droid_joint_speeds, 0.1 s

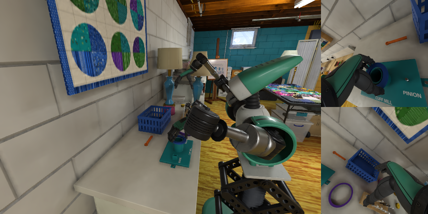R joints 144 62 -87 109 97 -98 48, 441 -229 330, 0 0 -100, 100 0 0, 96, tips 15 -12 123, 21 106 124, 4 106 125, -13 107 122, -28 104 102. L joints 125 29 -101 125 77 -100 122, 422 57 90, 3 2 -100, -87 -50 -3, 85, tips 15 2 125, 21 -98 126, 4 -99 125, -12 -94 122, -27 -95 107. Torso joints 208. Base. Camera 303 800 548, 28 -90 -34, -96 -29 -1

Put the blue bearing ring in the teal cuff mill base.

[0.02, -0.03, 0.01, -0.04, 0.01, -0.02, -0.01, 0.00, 0.000, 0.000, 0.000, 0.000, 0.000, 0.000, 0.000, 0.000, 0.000, 0.000, 0.000, 0.000, 0.000, 0.000, 0.000, -0.15, -0.06, -0.19, 0.02, -0.24, 0.11, 0.14, 0.27, 0.000, 0.000, 0.000, 0.000, 0.000, 0.000, 0.000, 0.000, 0.000, 0.000, 0.000, 0.000, 0.000, 0.000, 0.000, -0.011, 0.000, 0.000, 0.00]
